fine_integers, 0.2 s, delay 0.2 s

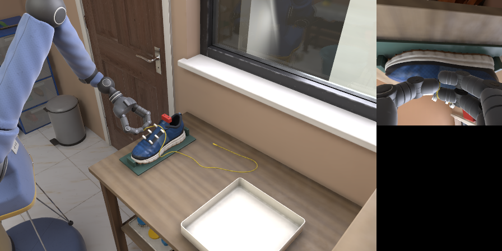R 673 -114 91, 39 -67 -63, 90 42 11, 0, tips 0 -12 158, 15 7 160, -15 9 160. Base. Camera 375 -1256 961, 33 74 -59, 91 -42 -2
67255,-11411,9059,12878,19033,-4790,0,0,-1168,15836,1517,744,15978,-1517,875,16005,0,0,0

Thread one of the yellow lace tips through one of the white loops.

61304,-5599,10405,12781,23366,-4260,0,0,-86,15147,1517,15,15575,-1517,-27,15504,-8,2,5
